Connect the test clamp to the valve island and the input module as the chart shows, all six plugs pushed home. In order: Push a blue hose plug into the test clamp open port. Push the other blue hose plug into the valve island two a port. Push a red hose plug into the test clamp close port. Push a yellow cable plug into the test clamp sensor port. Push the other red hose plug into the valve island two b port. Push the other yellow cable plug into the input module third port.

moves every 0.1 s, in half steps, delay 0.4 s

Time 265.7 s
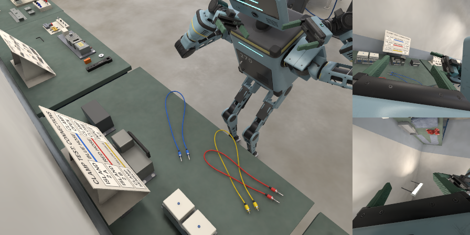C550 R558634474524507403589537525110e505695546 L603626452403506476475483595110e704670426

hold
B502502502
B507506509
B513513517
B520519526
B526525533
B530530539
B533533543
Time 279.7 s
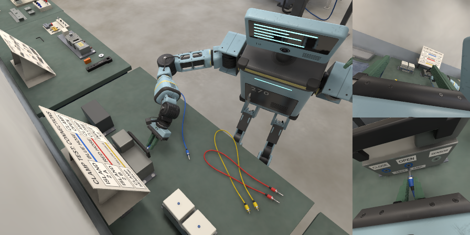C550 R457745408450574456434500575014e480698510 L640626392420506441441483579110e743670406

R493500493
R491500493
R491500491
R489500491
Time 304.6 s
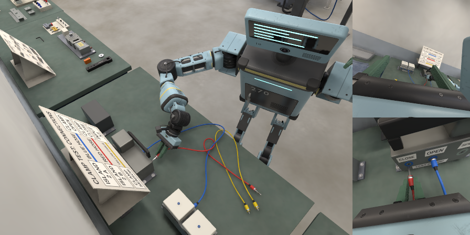C550 R469745396450574456434500575013e481697496 L641626392420506441441483579110e743670406

R491500491
R491500491500500500500
R493500491
R493500491
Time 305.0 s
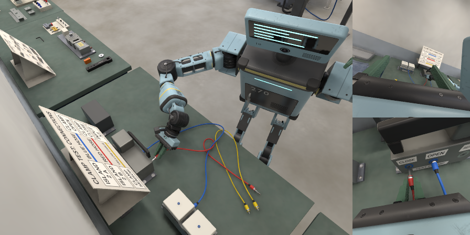C550 R467745394450574456434500575013e481697495 L641626392420506441441483579110e743670406

R491500491
R489500489
R489500489
R489502489
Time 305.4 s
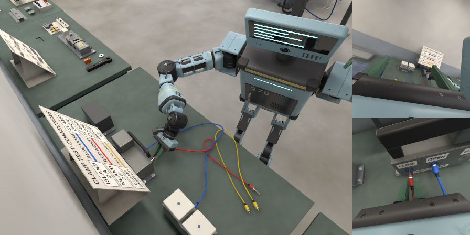C550 R465745393449574456435500576013e481697494 L641626392420506441441483579110e743670406

R487502487
R485502485
R485502485
R485502485
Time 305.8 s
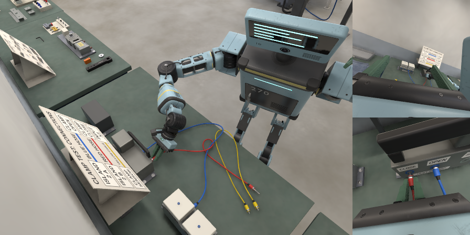C550 R464744392450575457434500575013e481698493 L641626392420506441441483579110e743670406

R485502485
R485502485
R482502484
R498504496500500500500
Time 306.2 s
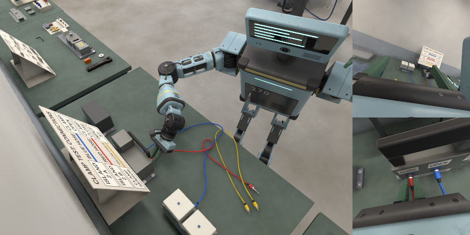C550 R462744390450575457434499575013e482698491 L641626392420506441441483579110e743670406

R500502498498500502500
hold
hold
hold
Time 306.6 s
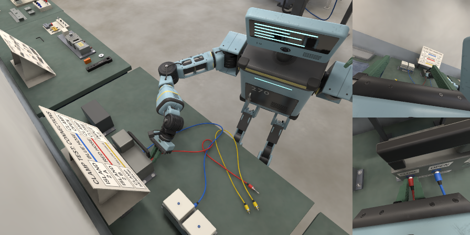C550 R462745390450576457434499575014e482698491 L641626393420506441441483579110e743670406

hold
R502500498498498500500
R502500500
hold
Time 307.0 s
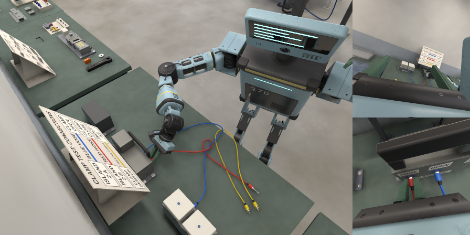C550 R462745390450575457435499576013e482698491 L641626392420506441441483579110e743670406

R504500500
hold
hold
R504500500500500500518
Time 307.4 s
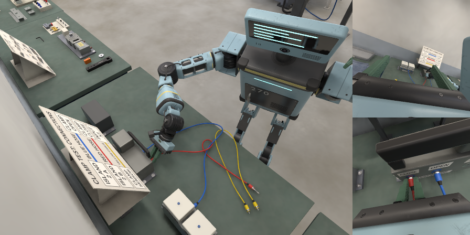C550 R462745390450574456434500575013e482698491 L640626392420506441441483579110e743670406

hold
hold
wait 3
R500500502
hold
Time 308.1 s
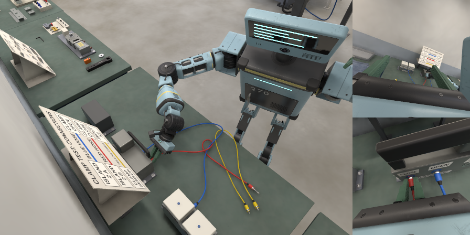C550 R462745390449574457435499576013e482698491 L640626392420506441441483579110e743670406

R504488504
R513464507500498500500
R534444503500490500500
R566436492500478500500
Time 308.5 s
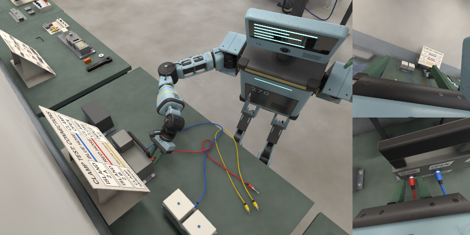C550 R462745390449574456434500575031e482698492 L641626392420506441441483579110e743670406

R592450475500470500500e499478492
R605470462500468500500e505486471
R608490453500468500500e510498457
R608502449500468500500e513504450
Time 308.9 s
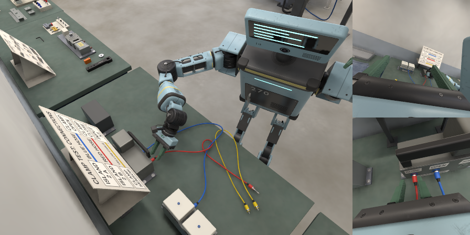C550 R470734390453574452428500570031e481695493 L640626392420506441441483579110e743670406

R608508449500468500500e517506446
R610504449500468500500e521506444
R610506449500468498500e524506441
R610506449498468498500e528506439
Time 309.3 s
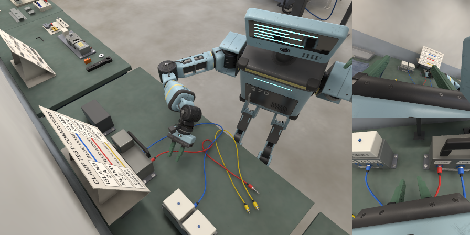C550 R494731381466574442414499550031e483693485 L640627392420506441441483579110e743670406

R610506449498468500500e530506441
R608504449500468500500e534508440
R610506451500468500500e538506440
R610508451500468500500e542504440
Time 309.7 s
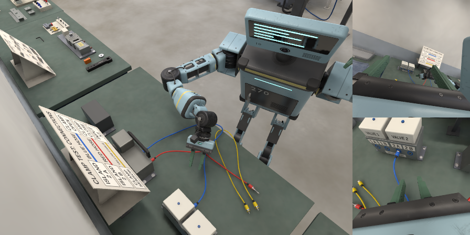C550 R518732369481574435404500528031e488694472 L640626392420506441441483579110e743670406

R608506451500468500500e547502441
R610504451500468498500e551504443
R610508453498468498500e555506444
R608516453498466500500e559510446
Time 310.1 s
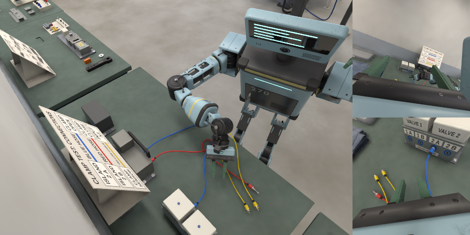C550 R542733359497574433400499504031e497696458 L640626392420506441441483579110e743670406

R589524461500472500500e554514457
R558534476500482500500e538518474
R529530489500490500500
R508516497
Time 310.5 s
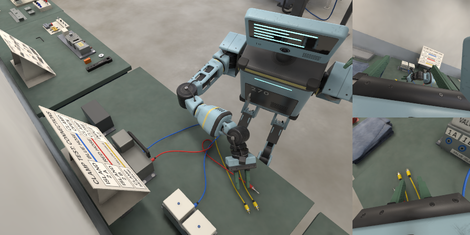C550 R566735348514573433402499479031e509697445 L640626392420506441441483579110e743670406

hold
hold
hold
R505520487
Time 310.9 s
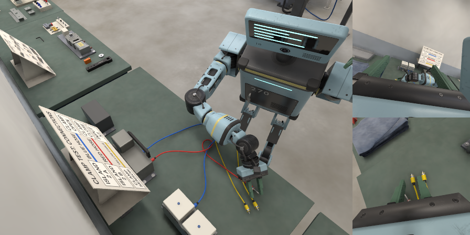C550 R574741345519574435404499470031e515700441 L640626392420506441441483579110e743670406

R508540475500498498500
R508554475
R504554483
R501544494498500500500
R500528500
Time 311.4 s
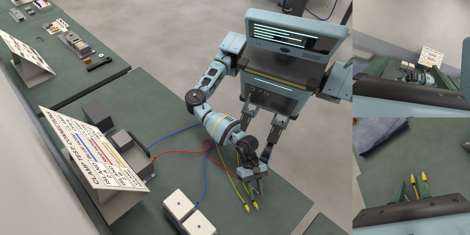C550 R575744343520574435405500470031e517702440 L640626392420506441441483579110e743670406

R500512500
R500504500
hold
R500500500500500500469
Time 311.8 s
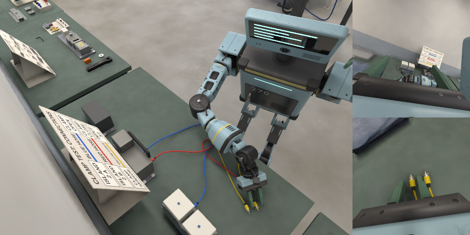C550 R576754340521573435405500470031e520708440 L641626392420506441441483579110e743670406

hold
hold
hold
hold
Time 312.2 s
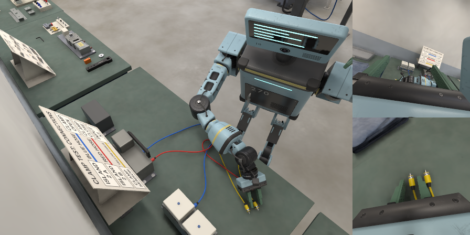C550 R576755340521573435405500470031e520708440 L641626392420506441441483579110e743670406

hold
R498472500500502500500e494478497
R492440505500506500500
R471416517500514500500
R449410533500520500500
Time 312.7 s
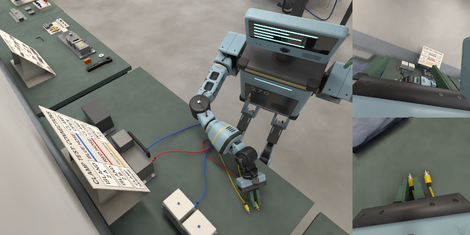C550 R576755340521573435405500470014e520708440 L640626392420506441441483579110e743670406

R426422549500524500500e439456538
R413440559502524500500e433462551
R404452564502524500500e432474561
R400462568502524500500e434480567
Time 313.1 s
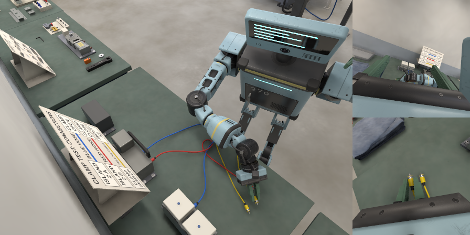C550 R570739344514573433402500479014e513700442 L641626392420506441441483579110e743670406

R400464570500526502500e438478570
R400466570500526500500e443480576
R398464570500524500500
R398468570502524500500
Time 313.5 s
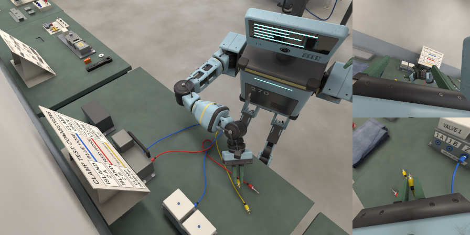C550 R550727357502573432400500497014e499693455 L640626392419506441441483579110e743670406

R398478570502526500500
R398486572502526500500e464488586
R396498572502524500500e469492591
R396506572500524500500e475498593
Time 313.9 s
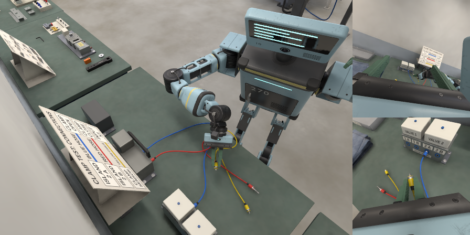C550 R528720373490573432401500515014e487689472 L640626392420506441441483579110e743670406

R398520572500524502500
R402530572500524502500
R402532570502524500500
R402536570502526500500
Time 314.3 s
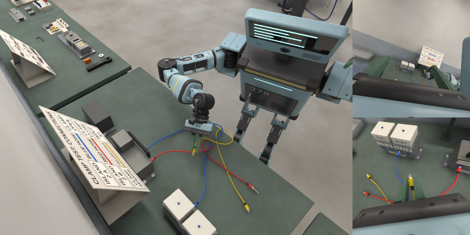C550 R505718388477573436406500534014e481688492 L641626392420506441441483579110e743670406

R402538570500526500500e502500578
R402538570500524500500
R402536568500524500500
R402542564500524500500
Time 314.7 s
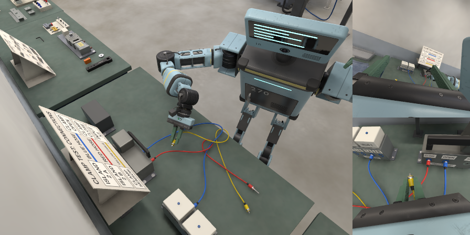C550 R483726404466574442414500550014e479691510 L641626392420506441441483579110e743670406

R398548548500524502500
R400552530500524502500
R422548506500518500500
R450538485500510500500
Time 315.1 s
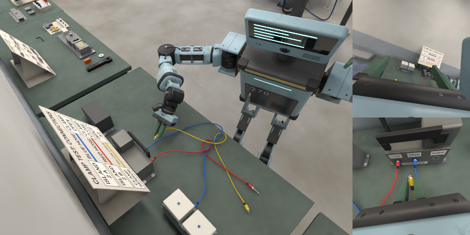C550 R462734418456573449424500565014e481691525 L641626392420506441441483579110e743670406

R476520484
R493504495
hold
hold
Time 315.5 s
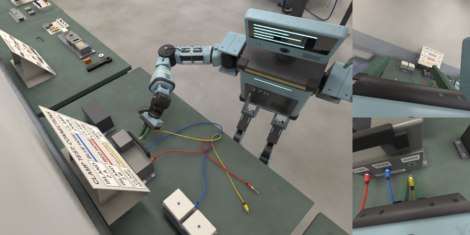C550 R444745421449574455434500575014e481694523 L640626392420506441441483579110e743670406

hold
hold
hold
hold
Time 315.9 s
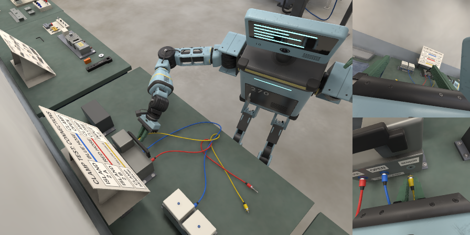C550 R444745420449573455434500575014e480695522 L641626392420506441441483579110e743670406

hold
R498500498
R494500499
R490498499
R490498499
R492498499
R494498499
R494498497
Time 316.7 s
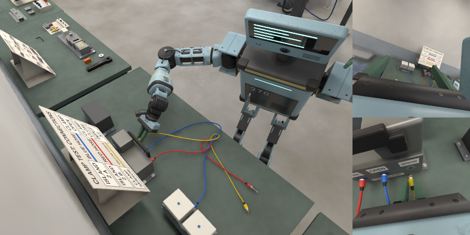C550 R442745420449573455434500575014e480695522 L641626392420506441441483579110e743670406

R492498497
R491500495
R491500495e499496492
R491500493e499496492
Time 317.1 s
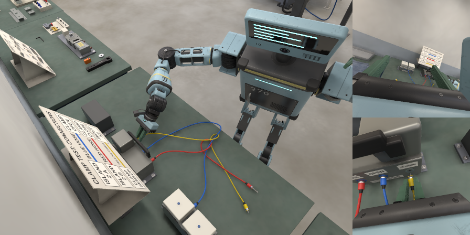C550 R441745419449573455434500575014e480695521 L641626392420506441441483579110e743670406

R491500493e499498492
R491500491500500500500e499502492
R489500489e499502490
R487500489e499502490
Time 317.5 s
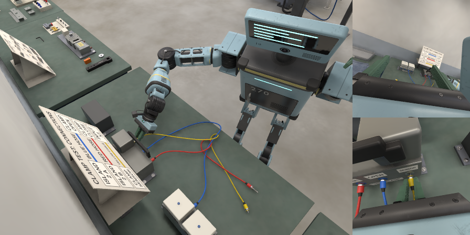C550 R439745418449574455434500575014e480694519 L641626392420506441441483579110e743670406

R485502487e499502490
R485502485e499500488
R485502485
R480500484
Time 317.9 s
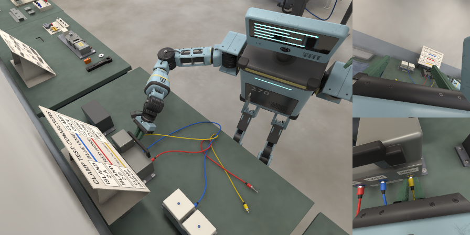C550 R438745417450574456434500575014e480694518 L641626392420506441441483579110e743670406

R498502498500500500500
R498502498498500502500
hold
hold
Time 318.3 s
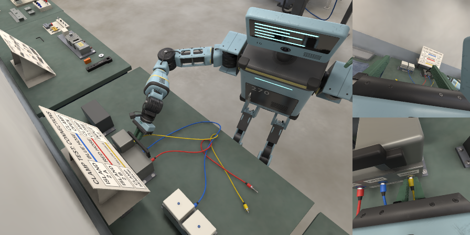C550 R438745417450575456434500575014e480694516 L641626393420506441441483579110e743670406

hold
hold
R500500498498500502500
R502500500
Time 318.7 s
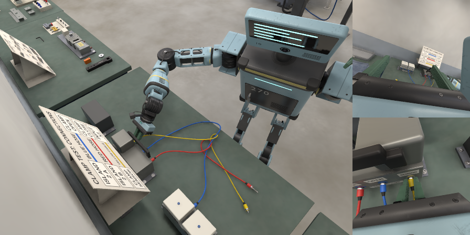C550 R438745417450575456434500575014e480694517 L641626392420506441441483579110e743670406

hold
hold
hold
hold
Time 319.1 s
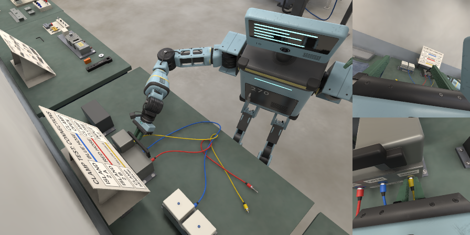C550 R438745417449574456434500575014e480694518 L640626392420506441441483579110e743670406

R502500500500500500517
hold
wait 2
R504486504500498500500
R513460509500496500500
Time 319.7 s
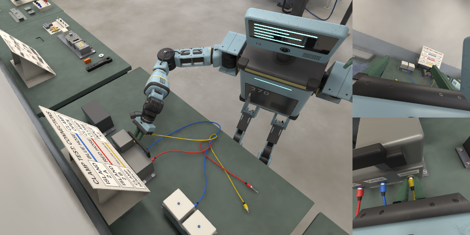C550 R438745417449574456434500575029e480694517 L640626392420506441441483579110e743670406

R538442502498488500500
R573438489498472500500
R598450472500462500500
R610470457500458500500
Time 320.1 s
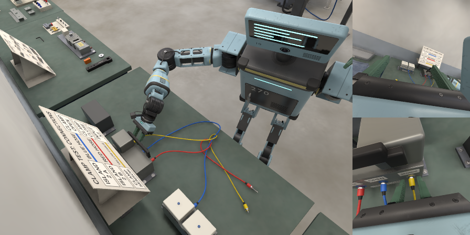C550 R439743417450574455433500574031e480693519 L640626392420506441441483579110e743670406

R616492449500458500500e496494482
R615502447500458500500
R617504444500458500500
R615506447500460498500
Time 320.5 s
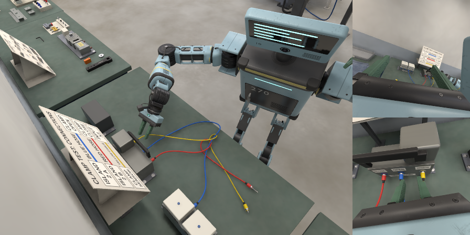C550 R456730414460573445419500558031e480691522 L641626392420506441441483579110e743670406

R616504449498460498500
R618504448498458498500e499504448
R616504449500458500500
R616504449500460500500
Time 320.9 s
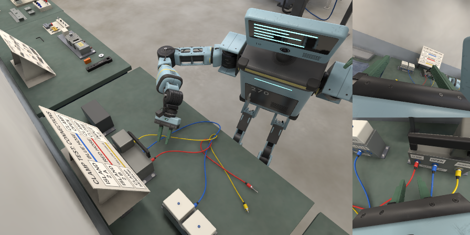C550 R481731402479573435405499530031e479692514 L641626392420506441441483579110e743670406

R616506449498460498500
R616506451498458498500e515506422
R616504451500458500500e518500418
R616502453500458500500e524504415
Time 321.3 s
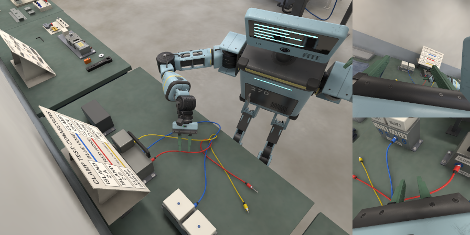C550 R507731391500573431400499499031e480693500 L641626392420506441441483579110e743670406

R616504453498460498500e530508417
R616506453498460498500
R614508453500458498500
R614514455500458498500
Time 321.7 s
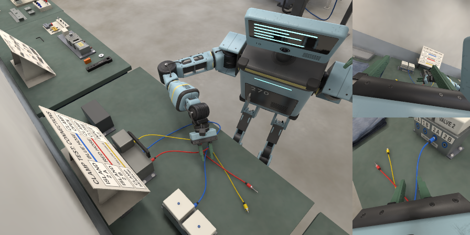C550 R533732380521572434405499469031e484695482 L640626392420506441441483579110e743670406

R595522463498466500500
R562534476498476500500e536518454
R531530489500486500500
R510514497
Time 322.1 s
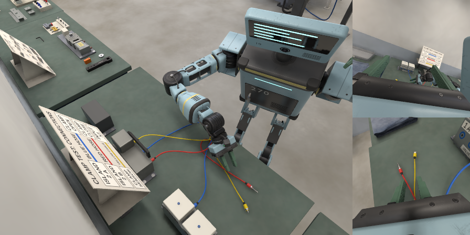C550 R558734369541572444419500441031e493698463 L640626392420506441441483579110e743670406

hold
hold
hold
R507522489
